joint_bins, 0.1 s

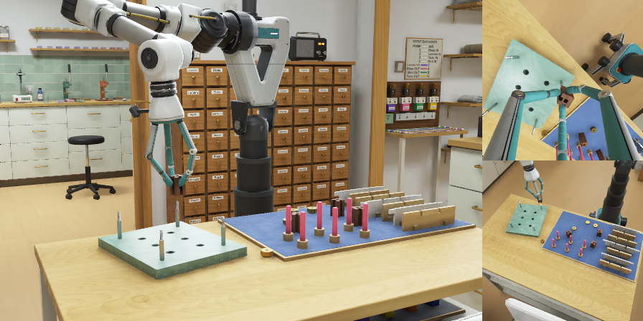R joints 30 102 -50 121 94 -65 -72, 355 -515 894, 0 11 -99, -7 99 11, 16, tips 0 -11 197, 15 6 199, -15 7 199. Torso joints 387. Base. Camera 1464 -1134 1145, -80 58 -16, 59 81 0

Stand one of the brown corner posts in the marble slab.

128 128 128 128 128 129 128 1 128 128 128 128 129 128 128 128 128 128 128 128 128
